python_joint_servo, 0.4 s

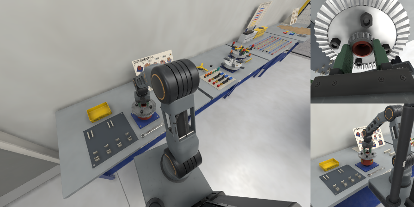R joints -5 18 115 0 48 20, 461 35 1005, 0 0 -100, -25 -97 0, 42. Torso joints 541. Base. Camera 11 137 1564, 58 -25 -77, -39 -92 0
arm.servo_j([-0.086, 0.308, 2.000, 0.000, 0.834, 0.341])
arm.gripper.move(0.042)
torso.move(0.541)
base.move(0.000, 0.000, 0.000)

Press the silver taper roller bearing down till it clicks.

arm.servo_j([-0.086, 0.305, 1.997, 0.000, 0.840, 0.056])
arm.gripper.move(0.067)
